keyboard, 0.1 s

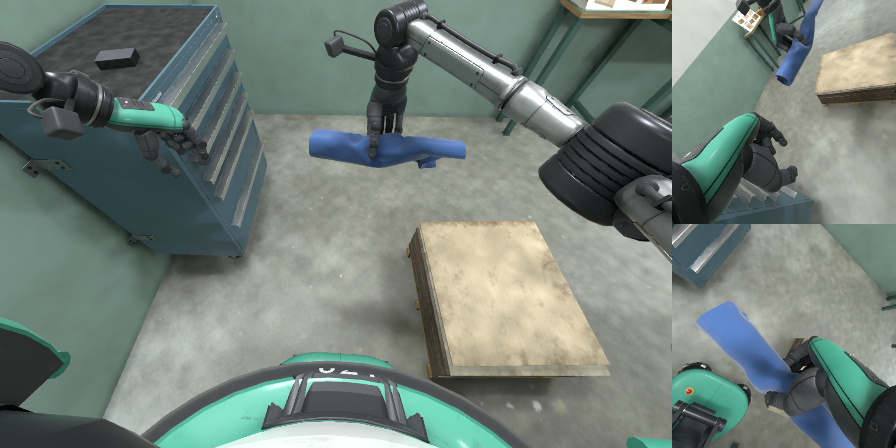R 80 373 437, -5 82 -57, 7 57 82, 24, tips 20 18 125, 21 60 127, 4 54 126, -13 53 121, -28 51 109. L -277 333 352, 0 100 -1, -76 0 -65, 20, tips 15 -22 124, 16 -72 125, 6 -43 74, -10 -41 66, -21 -39 60. Base. Head 4 52. Camera 526, 0 83 55, 100 1 0

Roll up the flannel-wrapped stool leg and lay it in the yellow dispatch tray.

R> x15 L> x1 B 1 0 0.0
